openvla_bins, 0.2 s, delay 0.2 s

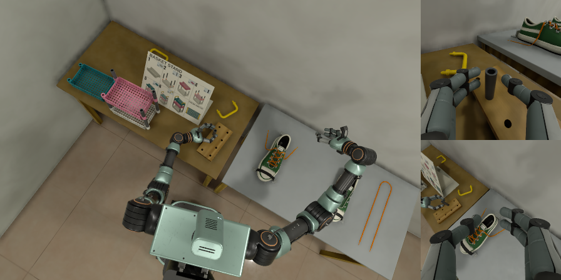R 524 -30 1279, -33 -39 86, 94 -22 26, 30, tips 0 -24 145, 12 23 147, -12 23 147. L 19 -48 1610, 86 -21 46, 34 91 -24, 34, tips 0 26 146, 12 -25 147, -12 -25 147. Base. Camera 1607, 9 -28 -96

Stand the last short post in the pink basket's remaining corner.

128 128 128 128 128 128 61 128 128 128 128 128 128 128 128 128 128 128 128 128 128 128 57 128 124 128 128 131 128 128 132 128 128 128 128
